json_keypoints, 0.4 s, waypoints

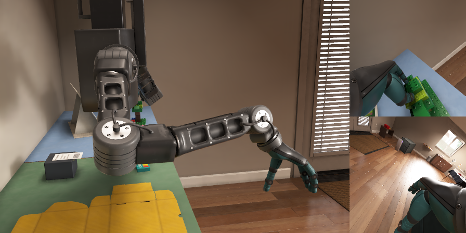R 506 -403 925, 0 0 -100, 100 0 0, 96, tips 15 -12 123, 21 106 124, 4 106 125, -13 107 122. L 15 925 921, 0 3 -100, 0 -100 -3, 13, tips 15 -27 123, 15 -67 125, 7 -45 62, -10 -43 56. Base. Camera 169 -1238 1334, 4 97 -23, 100 -5 -3
{"right": {"points": [506.3, -403.5, 1045.0, 448.3, -403.2, 925.0, 564.3, -403.1, 925.0], "thumb": [15.0, -12.0, 123.1], "index": [21.1, 105.7, 124.2], "middle": [4.0, 106.3, 125.3], "ring": [-12.5, 106.7, 121.6]}, "left": {"points": [14.6, 920.7, 1041.4, 14.9, 907.8, 921.0, 15.0, 941.3, 922.0], "thumb": [15.4, -27.4, 123.4], "index": [15.0, -67.2, 125.0], "middle": [6.8, -44.5, 62.5], "ring": [-9.9, -43.0, 55.7]}, "base": [0.0, 0.0, 0.000]}

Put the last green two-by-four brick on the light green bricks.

{"right": {"points": [506.0, -406.6, 1046.7, 448.0, -406.7, 926.7, 564.0, -406.7, 926.7], "thumb": [14.9, -12.0, 123.1]}, "left": {"points": [13.8, 924.4, 1042.7, 14.2, 902.8, 922.4, 14.4, 948.5, 922.9], "thumb": [15.3, -16.7, 123.5], "index": [14.7, -77.2, 125.2], "middle": [6.8, -43.5, 65.5], "ring": [-9.9, -42.0, 57.7]}, "base": [0.0, -0.1, 0.000]}
